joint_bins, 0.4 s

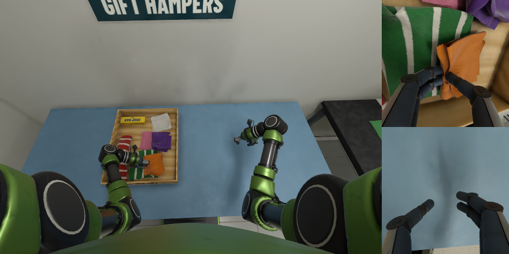R joints 22 1 100 41 -108 77, 464 -294 168, 9 0 -100, 0 -100 0, 41, tips 0 -30 146, 12 29 147, -12 29 147. L joints 33 -2 77 48 -107 59, 372 273 43, 0 -30 -95, 1 -95 30, 1, tips 0 8 143, 12 -10 146, -12 -9 145. Torso joints 795. Base. Head 0 60. Camera 99 0 984, 49 0 -87, 0 -100 0

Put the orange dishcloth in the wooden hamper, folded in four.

128 128 128 128 128 128 84 128 128 128 128 128 128 128 128 128 125 124 137 121 132 130 33 128 141 133 128 117 131 128 117 131 128 128 128 128 128 128
